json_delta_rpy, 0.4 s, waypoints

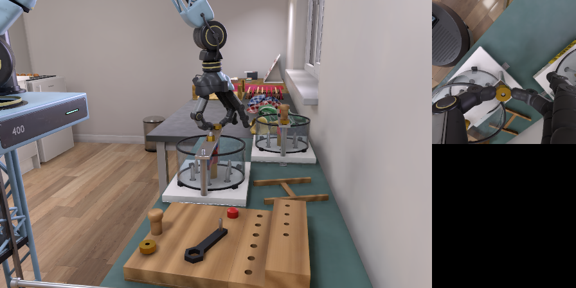R 541 345 143, 5 6 -100, 70 71 8, 27, tips 0 -27 157, 30 95 176, 0 23 160, -30 96 176. Camera 731 -689 406, -18 94 -29, 98 18 -1

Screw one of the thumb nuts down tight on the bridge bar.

{"arm": {"position": {"x": 1.8, "y": -2.0, "z": -1.3}, "rotation": {"roll": 0.0, "pitch": 0.2, "yaw": -0.1}, "grip": 0.27, "thumb": {"thumb_x": 0.0, "thumb_y": -8.5, "thumb_z": 1.4}, "index": {"index_x": 0.0, "index_y": 13.5, "index_z": -7.0}, "middle": {"middle_x": 0.0, "middle_y": 8.6, "middle_z": 0.0}, "ring": {"ring_x": 0.0, "ring_y": 12.9, "ring_z": -7.5}}}
